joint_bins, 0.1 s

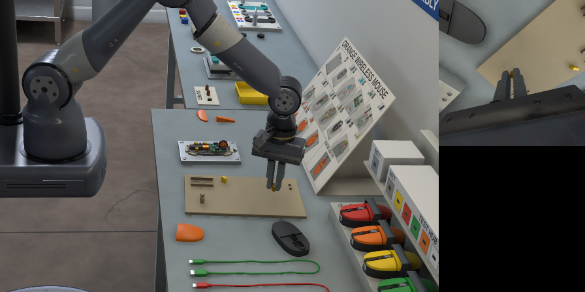R joints 15 50 76 1 53 101, 559 -134 866, 1 2 -100, -89 45 0, 8. Torso joints 503. Base. Camera 176 -1511 1697, 16 87 -46, 99 -14 8

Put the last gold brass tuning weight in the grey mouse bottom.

122 120 141 132 122 123 0 128 128 128 128
